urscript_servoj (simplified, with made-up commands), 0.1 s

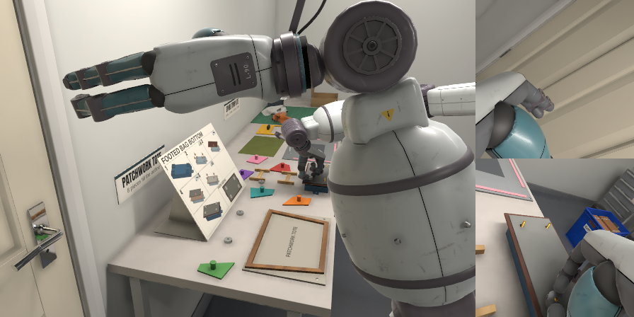R joints 89 56 -80 77 63 -111 155, 681 -570 49, 0 -2 -100, -70 -71 1, 8, tips 23 37 133, 27 75 135, 9 56 79. L joints 69 24 2 114 11 -81 107, 839 367 588, 89 -45 -9, -43 -88 19, 119, tips 21 14 152, 30 -130 154, 6 -130 154. Torso joints 483. Base. Camera 608 736 636, 26 -89 -36, -96 -28 -1
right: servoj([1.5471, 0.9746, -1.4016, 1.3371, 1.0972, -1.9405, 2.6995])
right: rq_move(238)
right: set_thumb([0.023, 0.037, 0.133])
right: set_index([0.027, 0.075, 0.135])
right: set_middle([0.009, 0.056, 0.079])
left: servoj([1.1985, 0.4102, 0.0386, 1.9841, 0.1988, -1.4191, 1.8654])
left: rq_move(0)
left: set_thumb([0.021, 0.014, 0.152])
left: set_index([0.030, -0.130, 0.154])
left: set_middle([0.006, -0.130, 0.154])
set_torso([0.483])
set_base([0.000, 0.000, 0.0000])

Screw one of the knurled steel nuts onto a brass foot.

right: servoj([1.5475, 0.9783, -1.4068, 1.3433, 1.0874, -1.9295, 2.6669])
right: rq_move(235)
right: set_thumb([0.023, 0.036, 0.133])
right: set_index([0.027, 0.076, 0.135])
left: servoj([1.1993, 0.4100, 0.0378, 1.9842, 0.1982, -1.4195, 1.8656])
left: set_thumb([0.021, 0.013, 0.152])
set_base([0.000, 0.000, -0.0001])
